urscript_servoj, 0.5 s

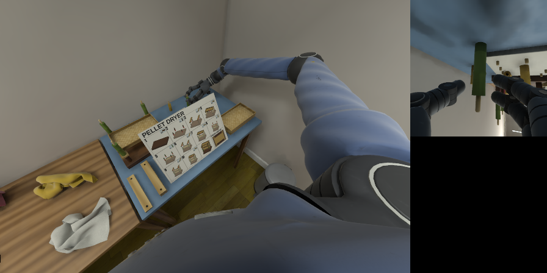R joints 82 42 -102 69 -33 52 -45, 932 -182 862, -2 88 -48, -100 -3 0, 44, tips 0 -33 177, 15 33 178, -15 33 178. Torso joints 671. Base. Camera 128 -31 1479, 57 -20 -80, -33 -94 0
servoj([1.4260, 0.7366, -1.7788, 1.1987, -0.5781, 0.9129, -0.7816])
rq_move(182)
set_thumb([0.000, -0.033, 0.177])
set_index([0.015, 0.033, 0.178])
set_middle([-0.015, 0.033, 0.178])
set_torso([0.671])
set_base([0.000, 0.000, 0.0000])

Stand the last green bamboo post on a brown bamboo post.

servoj([1.6246, 0.6627, -1.9492, 1.2838, -0.7823, 0.6602, -0.7691])
set_index([0.015, 0.032, 0.178])
set_middle([-0.015, 0.032, 0.178])
